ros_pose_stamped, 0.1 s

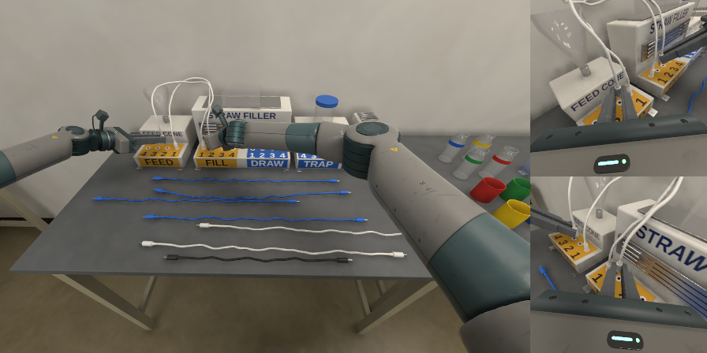R 834 227 104, 66 55 -51, 63 -77 0, 12. L 833 423 103, 70 -57 -43, -63 -78 0, 12. Base. Camera 141 5 566, 73 1 -69, 2 -100 0
right_pose: {position: {x: 0.8339, y: 0.2272, z: 0.1037}, orientation: {x: -0.819, y: -0.291, z: -0.465, w: 0.168}}
right_gripper: {position: 0.0118}
left_pose: {position: {x: 0.8329, y: 0.4229, z: 0.1035}, orientation: {x: 0.796, y: -0.281, z: 0.505, w: 0.180}}
left_gripper: {position: 0.0119}
base: {forward: 0.0000, left: 0.0000, turn_left: 0.000}

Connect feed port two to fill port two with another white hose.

right_pose: {position: {x: 0.8362, y: 0.2258, z: 0.0964}, orientation: {x: -0.817, y: -0.291, z: -0.468, w: 0.168}}
right_gripper: {position: 0.0000}
left_pose: {position: {x: 0.8347, y: 0.4231, z: 0.0969}, orientation: {x: 0.794, y: -0.280, z: 0.509, w: 0.179}}
left_gripper: {position: 0.0000}
base: {forward: -0.0001, left: 0.0000, turn_left: 0.000}
